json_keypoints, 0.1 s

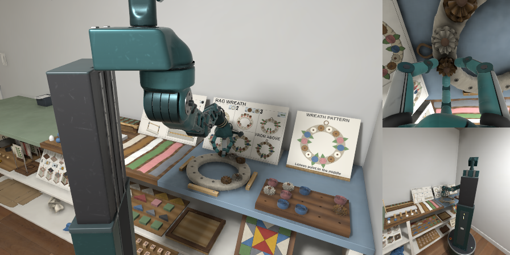R 316 561 911, 0 0 -100, -89 -45 0, 39, tips 0 -28 151, 25 14 151, -24 14 151. Base. Camera 119 -634 1535, 3 93 -38, 100 -3 0
{"arm": {"points": [315.9, 561.9, 1031.4, 342.6, 574.8, 911.4, 289.8, 548.0, 911.4], "thumb": [0.0, -27.6, 150.7], "index": [24.7, 14.3, 151.1], "middle": [-23.9, 13.8, 150.8]}, "base": [0.0, 0.0, 0.000]}

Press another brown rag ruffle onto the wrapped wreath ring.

{"arm": {"points": [315.3, 561.4, 1030.2, 342.5, 574.4, 910.2, 288.6, 547.1, 910.2], "thumb": [0.0, -27.7, 150.4], "index": [25.1, 13.9, 150.9], "middle": [-24.3, 13.4, 150.6]}}
